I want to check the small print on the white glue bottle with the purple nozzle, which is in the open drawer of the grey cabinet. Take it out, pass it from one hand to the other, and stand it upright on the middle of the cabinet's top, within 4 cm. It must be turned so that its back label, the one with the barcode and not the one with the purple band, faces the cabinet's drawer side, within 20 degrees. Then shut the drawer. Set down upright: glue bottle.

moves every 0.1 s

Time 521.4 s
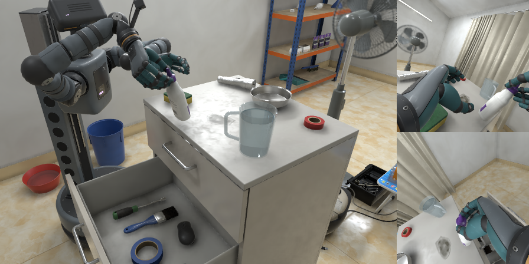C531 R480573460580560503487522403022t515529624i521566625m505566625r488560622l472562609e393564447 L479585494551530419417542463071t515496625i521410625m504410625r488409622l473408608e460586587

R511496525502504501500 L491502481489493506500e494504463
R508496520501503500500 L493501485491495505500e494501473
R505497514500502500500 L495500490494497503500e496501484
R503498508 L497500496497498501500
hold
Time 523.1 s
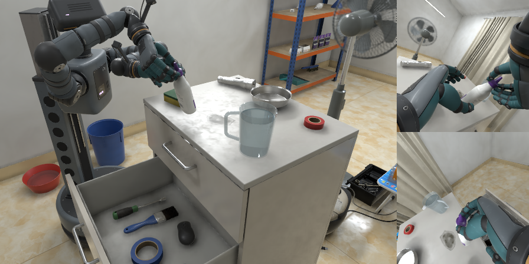C531 R484572467579561500483523404022t515529624i521566625m505566625r488560622l472562609e400557455 L477585488555523420418532453069t515496625i521411625m504411625r488410622l473411609e458587573

L502501496i500506500m500505500r500505500
L505503492499499500500t500497500m500504500r500505500
L507504488498498501500t500497500
L509505485t500497500
L511506482499498500500t500500499i500501500
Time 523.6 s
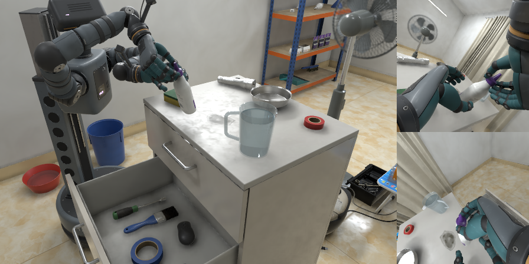C531 R484572467579561500483523404022t515529624i521566625m505566625r488560622l472562609e400557454 L481588481557522421419530450060t515491625i521416625m504416625r488416622l473415609e457589569

L512506481498498500500t500495500i500504500m500502500
L511506481498498501500t500499500i500501500m500501500e492504482
L510505484498498501500t500499500i500499500
Rt506534485m500485493 L508503487i500498500m500499500
L505503492499499500500
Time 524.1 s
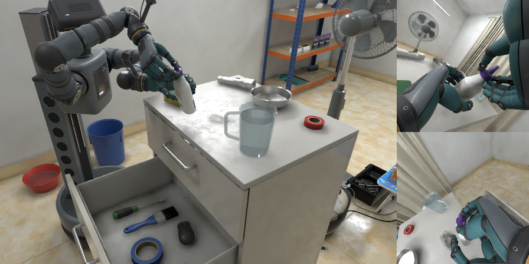C531 R484572467579561500483523404022t515529624i520566625m504566625r488560622l472562609e400557455 L487591471559521422420528447058t515490624i521417625m504417625r488416622l472415609e453592560

L503501496
L501500499
hold
hold
Lt500494500i500506500m500506500r500506500l500506500
L499499501t500488500i500511500m500511500r500511500l500512500
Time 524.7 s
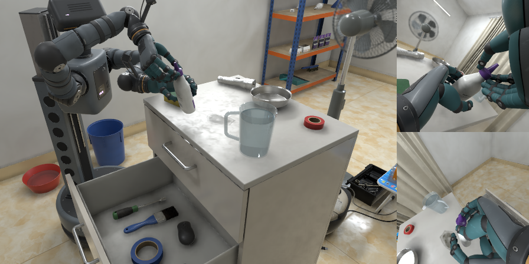C531 R484572467579561500483523404022t516529624i520566625m504566624r488560622l472562609e400557455 L488591470559520422420528446056t515489624i521418625m504418625r488417622l473416609e452593559

Lt500488500i500512500m500512500r500512500l500512500
Lt500497500i500501500m500501500r500506500l500505500
Lt501487498i500506499m500503499l500503500
Lt502471492i500513497m500506498r500504499
Lt503462487i499519495m500510497r500506499
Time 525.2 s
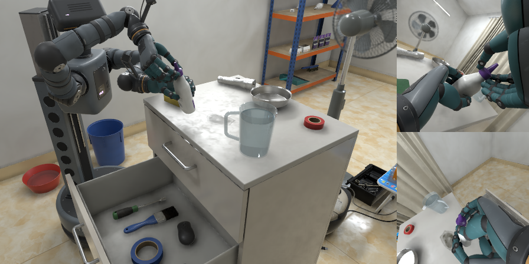C531 R484572467579561500483523404022t516529624i520566625m504566624r488560622l472562609e400557455 L488591470559520422420528446037t515479624i521428625m504427625r488426622l472427609e452593559

Ll500503500
Lt503463487i499520495m500512497
Lt503466488i500519495m500511497
Lt503468490i500517496m500509498l501503500
Lt502472492i500514497m501507498
Rt504534485 Lt501476493i500512497m501506498r501504499l501502500
Rt502518495i500489497m500493498 Lt503466488i500517495m501509497r501505499
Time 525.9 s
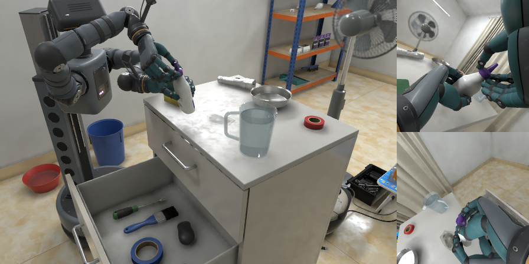C531 R484572467579561501483523404022t515529624i520566625m504566624r488560622l472562609e400557455 L488591470559520422420528447036t515479624i521429625m504428625r488428622l472428609e452593559

Rt501500500i500499500m500499500 Lt503461485i499519494m500510497
R499500501t500499500i500501500m500501500r500501500l500501500
Rt500499500i500502500m500502500r500502500l500502500 Lm500510497r500506499
Rt500500499i500502500m500502500r500503500l500503500 Lt503461485i500520494
Rt501499500i500503500m500503500r500504500l500504500
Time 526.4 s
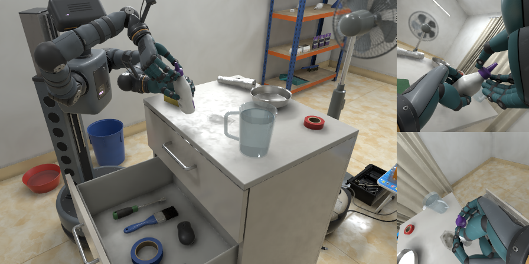C531 R484572467579561501483523404028t515525624i521568626m503568625r488563622l472564609e400557454 L488591470559520422420528446035t516479624i521429625m504428625r487428622l472428609e452593559

Rt500493500i500506500m500507500r500510500l500511500
Rt500492500i500505500m500505500r500510500l500511500
Rt500495500i500503500r500508500
Rt500499500
R497497501t500497500i500504500m501504500r500505500l500505500
